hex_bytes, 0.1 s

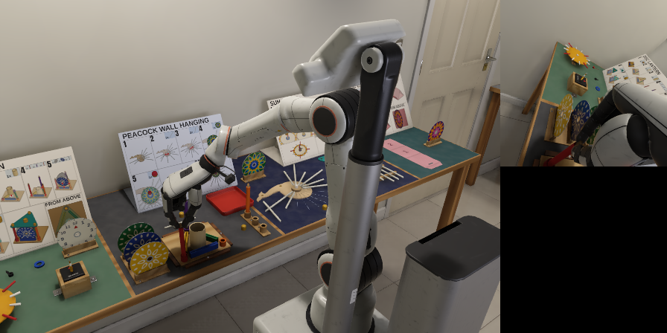R -189 772 1044, -7 100 0, -97 -7 -23, 0, tips 21 55 176, 23 79 178, 9 63 94, -14 58 84, -31 58 76. Base. Camera 923, 1 48 88, 100 -2 0

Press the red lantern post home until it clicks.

7FF7FC81E800800800FFF800800800800800800800800800800800800800800800800800800
